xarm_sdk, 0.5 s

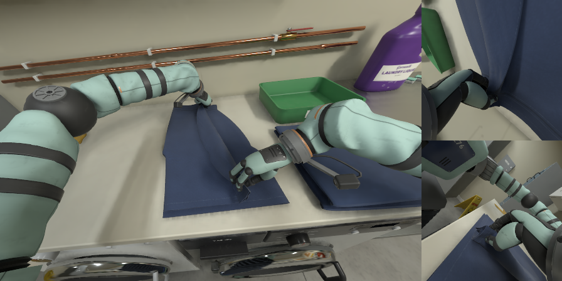R 421 17 44, -12 35 -93, -37 85 37, 0, tips 11 37 102, 18 47 105, 3 49 105. L 781 232 34, 58 54 -61, -31 84 45, 0, tips 11 -39 101, 18 -50 104, 3 -50 104. Base. Head 15 24. Camera 254 24 330, 70 24 -67, 24 -97 -8
right.set_servo_cartesian([421.3, 16.8, 43.6, 158.2, 1.6, -157.4])
right.set_gripper_position(0)
right.move_thumb(11.0, 36.6, 101.9)
right.move_index(17.7, 47.2, 104.7)
right.move_middle(2.5, 48.6, 104.6)
left.set_servo_cartesian([781.3, 232.3, 34.3, 143.1, 40.7, 174.1])
left.set_gripper_position(0)
left.move_thumb(11.4, -38.9, 101.3)
left.move_index(17.7, -49.7, 104.4)
left.move_middle(2.7, -50.1, 104.1)
base.move(0.0, 0.0, 0.0)
head.move(14.9, 24.0)

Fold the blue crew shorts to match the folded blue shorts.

right.set_servo_cartesian([422.8, 9.7, 28.3, 156.4, 1.9, -157.5])
right.move_thumb(17.3, 64.9, 84.4)
right.move_index(16.0, 25.4, 93.3)
right.move_middle(3.9, 36.7, 98.5)
left.set_servo_cartesian([780.6, 230.8, 28.7, 139.2, 39.0, 170.8])
left.move_thumb(17.2, -65.8, 84.2)
left.move_index(16.9, -28.3, 94.1)
left.move_middle(3.8, -39.6, 99.1)
base.move(0.0, 0.1, 0.0)
head.move(14.9, 24.1)
